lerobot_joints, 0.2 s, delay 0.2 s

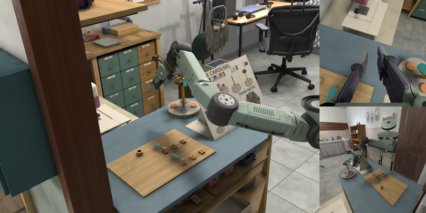R joints -23 106 75 75 103 79 -41, 920 -197 227, 60 -15 -78, -23 -97 1, 20. Torso joints 613. Base. Camera 397 1174 883, 31 -83 -46, -95 -31 -7
{"j1.pos": -23.0, "j2.pos": 105.8, "j3.pos": 74.6, "j4.pos": 75.3, "j5.pos": 103.1, "j6.pos": 79.2, "j7.pos": -41.3, "grip.pos": 17, "t1.pos": 612.6, "forward.pos": 0.0, "left.pos": 0.0, "turn_left.pos": 0.0}

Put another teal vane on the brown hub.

{"j1.pos": -40.9, "j2.pos": 101.3, "j3.pos": 69.9, "j4.pos": 92.1, "j5.pos": 98.7, "j6.pos": 77.9, "j7.pos": -34.8, "grip.pos": 17, "t1.pos": 612.7, "forward.pos": 0.2, "left.pos": 0.0, "turn_left.pos": 0.0}
